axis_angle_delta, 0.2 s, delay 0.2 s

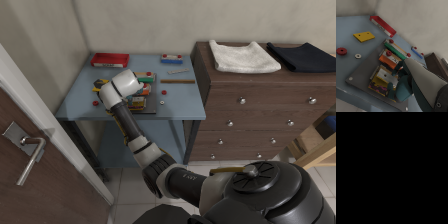R 598 -285 50, 9 -2 -100, 80 -60 8, 12, tips 18 27 108, 18 64 108, 7 45 63, -10 43 57, -22 42 51. Base. Head -39 44. Camera 87 -55 556, 51 -45 -73, -63 -77 4

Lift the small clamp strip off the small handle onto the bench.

position: 0.0 0.0 1.2; gripper: 0.0; thumb: 0.0 0.8 -0.4; index: 0.1 -0.9 -0.4; middle: 0.0 0.0 0.1; ring: 0.0 0.0 0.0; little: 0.0 0.0 0.0
base: 0.0 0.0 0.0
head: 0.1 0.0
